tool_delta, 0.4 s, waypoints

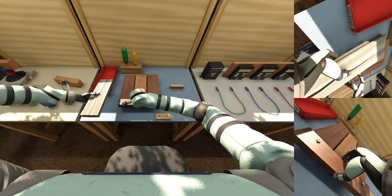R -48 543 354, -1 100 -1, 1 1 100, 39, tips 12 14 105, 18 65 105, 3 66 105. L -283 466 346, 93 2 37, 0 -100 4, 15, tips 15 -25 104, 19 -53 105, 3 -52 105. Base. Head 0 52. Camera 1455, 0 82 58, 100 0 0

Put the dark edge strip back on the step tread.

R499500502500500500485t504532489i499478494m500489497 L500501500500500500485t501473488i498522490m500510496 B500500500 E501499
